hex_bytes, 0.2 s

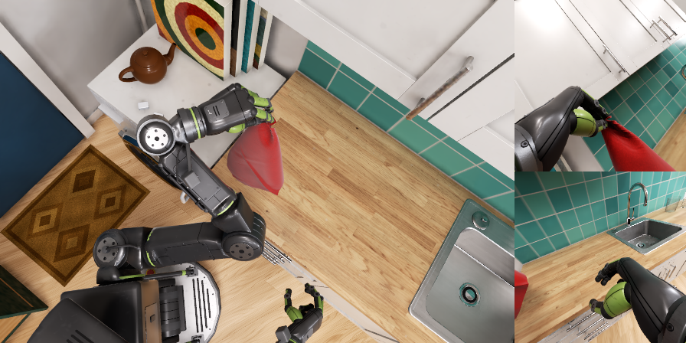R 206 932 -44, -10 69 72, 99 0 14, 36, tips 15 22 124, 23 72 125, 6 73 125, -10 40 66, -21 39 59. L 81 617 307, 71 63 30, -59 77 -22, 0, tips 13 -38 125, 24 -50 125, 6 -50 126, -10 -43 56, -22 -42 51. Camera 2083, 10 95 29, 99 -10 0

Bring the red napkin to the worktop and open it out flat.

7EB83F84480B933806A00800800800800800800800800800800800800800800800A2C7538BA80C86F85BFF3800800800800800800800800800800800800800800800
